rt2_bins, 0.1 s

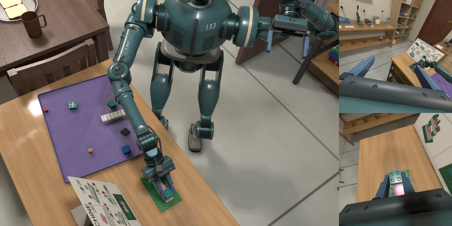R 720 -26 75, 52 44 -73, 64 -76 -1, 30. L 327 312 466, 93 -5 -36, -4 -100 2, 110. Base. Camera 1192 -32 1264, -57 -2 -82, -12 99 6

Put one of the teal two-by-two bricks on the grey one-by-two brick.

0 128 128 127 128 128 128 254 128 128 128 128 128 128 0 128 128 128
